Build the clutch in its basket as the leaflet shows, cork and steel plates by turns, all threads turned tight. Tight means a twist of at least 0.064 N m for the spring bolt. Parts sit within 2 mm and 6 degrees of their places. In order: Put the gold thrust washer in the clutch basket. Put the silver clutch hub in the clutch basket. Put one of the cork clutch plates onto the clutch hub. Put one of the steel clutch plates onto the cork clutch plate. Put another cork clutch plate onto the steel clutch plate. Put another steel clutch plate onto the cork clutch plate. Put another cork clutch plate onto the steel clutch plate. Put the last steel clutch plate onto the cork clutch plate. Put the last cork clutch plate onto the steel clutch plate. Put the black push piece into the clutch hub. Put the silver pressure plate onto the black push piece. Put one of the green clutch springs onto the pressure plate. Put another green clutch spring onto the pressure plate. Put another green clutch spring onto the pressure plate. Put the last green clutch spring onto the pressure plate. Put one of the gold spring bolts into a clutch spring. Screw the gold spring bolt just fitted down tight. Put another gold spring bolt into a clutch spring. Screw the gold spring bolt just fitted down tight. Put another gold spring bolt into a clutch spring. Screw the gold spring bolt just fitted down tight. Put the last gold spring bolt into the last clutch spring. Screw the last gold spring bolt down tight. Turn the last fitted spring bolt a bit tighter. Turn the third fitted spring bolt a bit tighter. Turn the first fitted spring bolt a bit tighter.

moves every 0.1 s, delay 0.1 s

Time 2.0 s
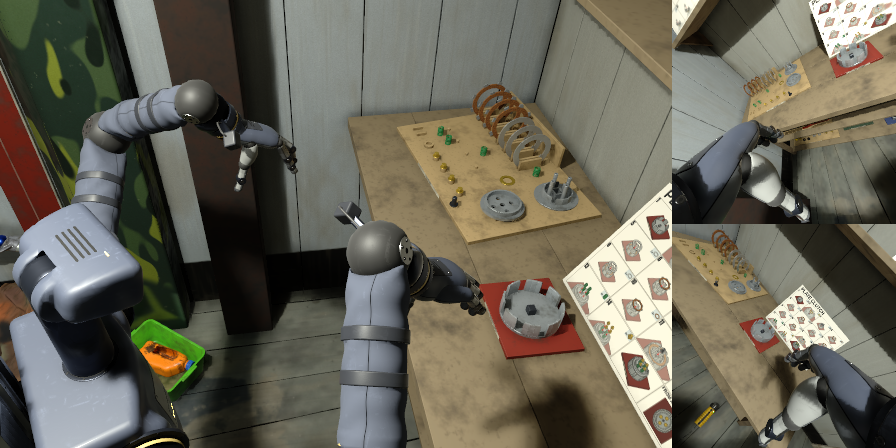C544 R534669381500600500586500551096t515488623i521606624m504606625r487607622l472604602e505664301 L465682477500600500414500448096t515512623i521394624m504394625r487393622l472396602e382673499

hold
L500508502499500502500
L500521504496501505500
L500534508493502509500
L500545510492502512500
L499551510491502513500
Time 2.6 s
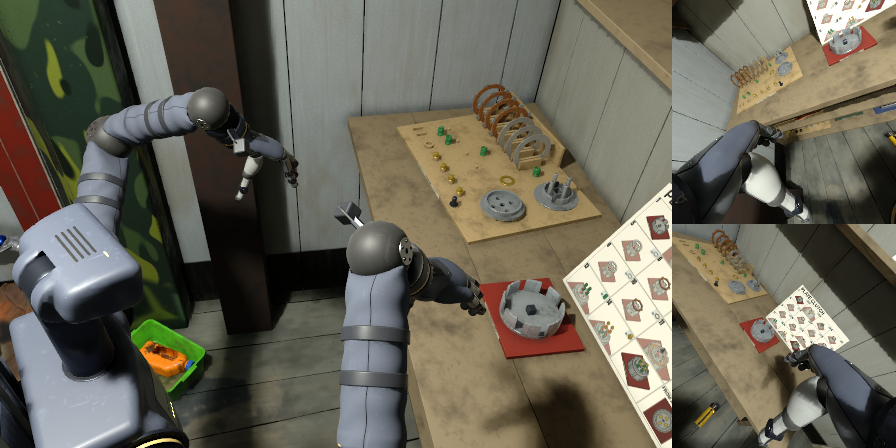C544 R534669381500600500586500551096t515488623i521606624m504606625r487607622l472604602e505664301 L465694479490599492414487450096t515512623i521394624m504394625r487393622l472396602e383677501

L498553509490503513500e498519507
L495553507489503512500e497519506
L491553504488502511500e495521506
L486552501487502510500e491521505
L483551497486501508500
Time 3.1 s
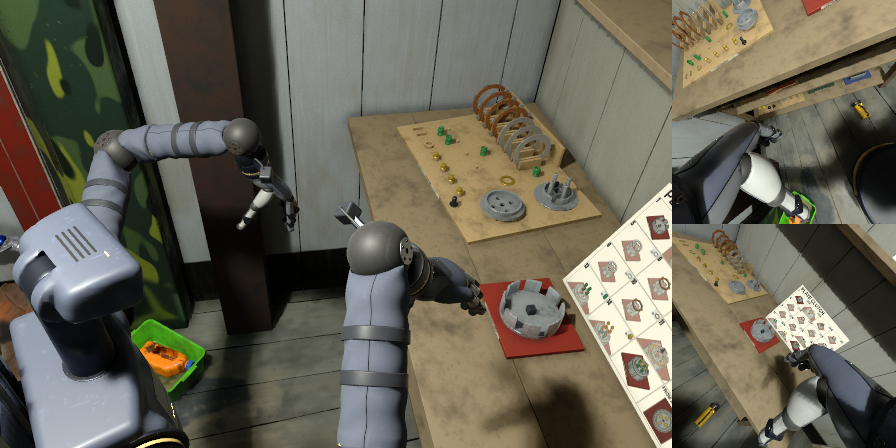C544 R534669381500600500586500551096t515488623i521606624m504606625r487607622l472604602e505664301 L461723482466590473418458461096t515512623i521394624m504394625r487393622l472396602e382688505

L478549495485499506500
L473546495485496504500
L468542499485492503500
L465537505487489503500
L463535510489487504500
